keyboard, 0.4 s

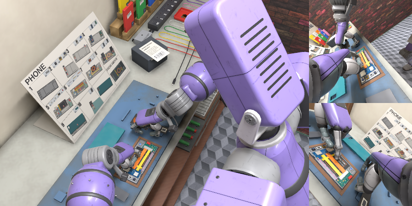R -30 1016 675, 0 100 0, -98 0 21, 11, tips 17 29 106, 18 66 107, 7 44 74, -10 40 66. L -97 1009 536, -2 100 -3, -47 -4 -88, 0, tips 33 -78 94, 28 -110 121, 5 -40 64, -10 -38 59. Base. Camera 1057, 0 78 63, 100 0 0

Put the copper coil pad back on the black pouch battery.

R> a7 r2 w17 q17
